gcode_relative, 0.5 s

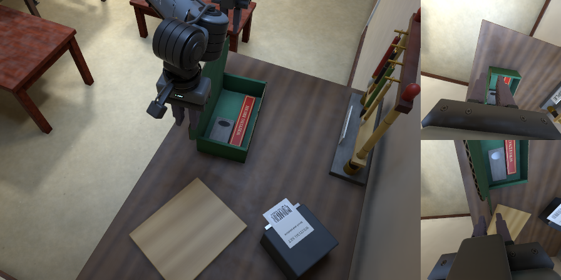R 489 -338 200, 0 0 -100, 62 78 0, 24. L 226 -128 199, 4 -3 -100, 62 78 0, 24. Base. Camera 895 -438 760, -51 19 -84, 35 94 0

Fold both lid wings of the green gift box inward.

T1 G91 G1 X-0.3 Y-0.4 Z-35.4 A0.1 B0.1 C0.0 S0.0
T2 G91 G1 X1.6 Y-1.6 Z-34.2 A0.0 B0.0 C0.0 S0.0
